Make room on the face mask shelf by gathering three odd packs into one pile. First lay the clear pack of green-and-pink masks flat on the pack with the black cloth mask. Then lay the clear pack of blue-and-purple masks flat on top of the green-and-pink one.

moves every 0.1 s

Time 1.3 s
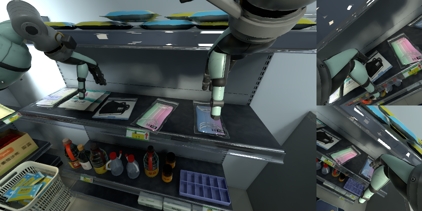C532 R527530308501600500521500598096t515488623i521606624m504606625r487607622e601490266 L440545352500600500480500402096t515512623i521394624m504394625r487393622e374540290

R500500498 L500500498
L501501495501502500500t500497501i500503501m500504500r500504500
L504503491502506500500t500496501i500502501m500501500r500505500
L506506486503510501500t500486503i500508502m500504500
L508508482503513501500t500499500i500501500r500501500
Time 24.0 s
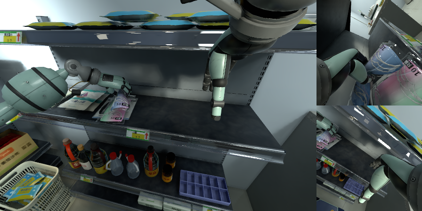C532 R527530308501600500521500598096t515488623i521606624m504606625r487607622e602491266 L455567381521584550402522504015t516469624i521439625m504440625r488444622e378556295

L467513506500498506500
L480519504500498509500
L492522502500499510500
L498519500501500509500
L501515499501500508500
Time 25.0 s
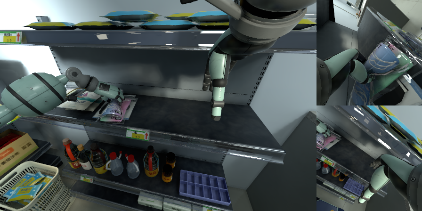C532 R527530308501600500521500598096t515488623i521606624m504606625r487607622e601491266 L445579384503586550400503501014t516469624i521439625m504440625r488444622e378557294

hold
hold
Lt499501501i500498501m500497501r499498500
Lt499515502i500484503m500484502r499487502
L500498498t499530501i500469501m500467501r499466502
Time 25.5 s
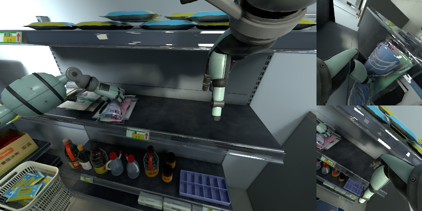C532 R527530308501600500521500598096t515488623i521606624m504606625r487607622e601491266 L445579384503586550400503501032t515477626i521430628m504431627r487436624e378557294

Lt500532499i500468499m500464499r501463500
L499497498t500529497i500471496r502469497
L499496499t501520496i499480496m500488498
L500495499t500509498i500491498r500492498
L500495499t500499500i500501500r499498499
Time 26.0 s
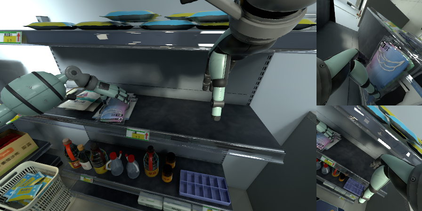C532 R527530308501600500521500598096t515488623i521606624m504606625r487607622e601491266 L445578384503586550400503501096t515513623i521393624m504399625r488398622e378557294

L500493498t500494502i500506502
L499490498
L498485497
L496482494
L490483485
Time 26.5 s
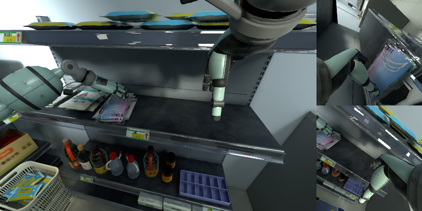C532 R527530308501600500521500598096t515488623i521606624m504606625r487607622e601491266 L444571383503586550400503501094t515508624i521399626m504399625r487399621e377555294

L483485475
L476488465
L471491459
L469492456
L469493456
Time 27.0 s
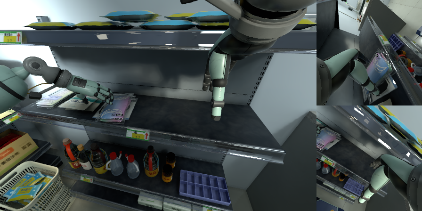C532 R527530308501600500521500598096t515488623i521606624m504606625r487607622e602491266 L431566364503586551400503501094t515508624i521399626m504399625r487399621e366549277

L472493459
L474494464
L478495469
L482496474
L489497484
